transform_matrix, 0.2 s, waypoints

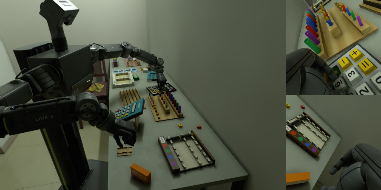R 472 -316 213, 0 0 -100, 91 42 0, 14, tips 13 21 105, 13 58 106, 6 36 62, -8 33 55, -18 33 50. L 429 536 29, -10 -6 -99, -54 84 0, 11, tips 13 -23 104, 13 -56 105, 5 -37 55, -8 -35 49, -18 -34 45. Base. Camera 674 -757 640, -26 85 -45, 96 25 -7
right matrix: -0.424 0.906 0.000 0.472 0.906 0.424 -0.001 -0.316 0.000 0.000 -1.000 0.213; gripper: 0.014; thumb: 0.013 0.021 0.105; index: 0.013 0.058 0.106; middle: 0.006 0.036 0.062; ring: -0.008 0.033 0.055; little: -0.018 0.033 0.050
left matrix: -0.837 -0.538 -0.097 0.429 -0.534 0.843 -0.061 0.536 0.115 0.000 -0.993 0.029; gripper: 0.011; thumb: 0.013 -0.023 0.104; index: 0.013 -0.056 0.105; middle: 0.005 -0.037 0.055; ring: -0.008 -0.035 0.049; little: -0.018 -0.034 0.045
base: 0.000 0.000 0.000

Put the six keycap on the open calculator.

right matrix: -0.424 0.906 -0.001 0.472 0.906 0.424 0.000 -0.316 0.001 -0.001 -1.000 0.213; gripper: 0.013; index: 0.012 0.058 0.105; ring: -0.008 0.034 0.055
left matrix: -0.837 -0.538 -0.097 0.428 -0.535 0.843 -0.061 0.536 0.114 0.000 -0.993 0.029; gripper: 0.013; thumb: 0.013 -0.022 0.104; index: 0.013 -0.055 0.105; middle: 0.005 -0.037 0.056; ring: -0.008 -0.035 0.050; little: -0.018 -0.034 0.044
